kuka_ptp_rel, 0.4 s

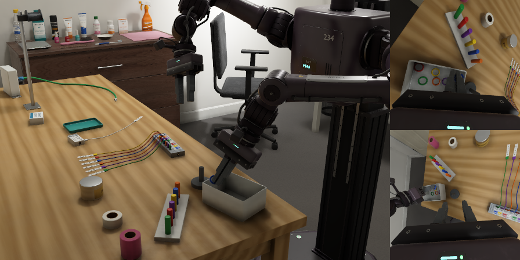R joints 127 44 -118 103 -53 24 148, 552 -114 231, 25 40 -88, 19 -91 -37, 34. L joints 86 41 -92 98 -59 -18 166, 589 101 77, 44 -22 -87, 31 -87 38, 3. Torso joints 666. Camera 1201 907 626, -51 -77 -38, -83 56 0

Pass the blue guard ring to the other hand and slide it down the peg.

R: PTP_REL {A1 -7.16, A2 4.84, A3 0.56, A4 -0.59, A5 16.26, A6 -3.62, A7 -6.10}
L: PTP_REL {A1 -3.01, A2 4.82, A3 6.04, A4 -2.88, A5 4.88, A6 13.12, A7 1.63}
L: GRIP(0.3)
SET_torso({t1 1.9})
